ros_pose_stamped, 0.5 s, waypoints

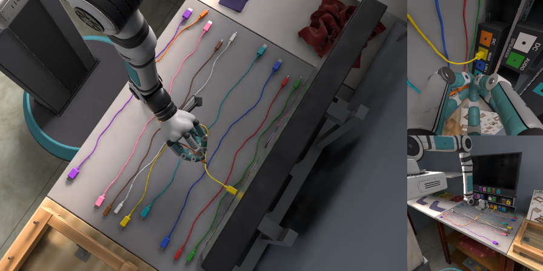R 635 -69 97, 81 -26 -53, 22 -70 68, 4, tips 0 -17 145, 2 -5 141, 5 5 144, -5 3 143, -16 -1 144. Base. Camera 748 -245 1274, -11 19 -98, 85 53 1
pose: {position: {x: 0.6350, y: -0.0694, z: 0.0975}, orientation: {x: 0.832, y: 0.264, z: 0.398, w: 0.281}}
gripper: {position: 0.0045}
thumb: {thumb_x: 0.0000, thumb_y: -0.0172, thumb_z: 0.1451}
index: {index_x: 0.0019, index_y: -0.0050, index_z: 0.1412}
middle: {middle_x: 0.0054, middle_y: 0.0050, middle_z: 0.1440}
ring: {ring_x: -0.0053, ring_y: 0.0032, ring_z: 0.1434}
little: {little_x: -0.0160, little_y: -0.0013, little_z: 0.1444}
base: {forward: 0.0000, left: 0.0000, turn_left: 0.000}

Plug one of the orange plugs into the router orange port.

pose: {position: {x: 0.7034, y: -0.0481, z: 0.0472}, orientation: {x: 0.798, y: 0.329, z: 0.437, w: 0.254}}
gripper: {position: 0.0083}
thumb: {thumb_x: 0.0000, thumb_y: 0.0018, thumb_z: 0.1331}
index: {index_x: -0.0149, index_y: 0.0050, index_z: 0.1263}
middle: {middle_x: -0.0104, middle_y: -0.0139, middle_z: 0.1251}
ring: {ring_x: 0.0107, ring_y: -0.0137, ring_z: 0.1255}
little: {little_x: 0.0090, little_y: -0.0033, little_z: 0.1294}
base: {forward: -0.0001, left: 0.0001, turn_left: 0.000}
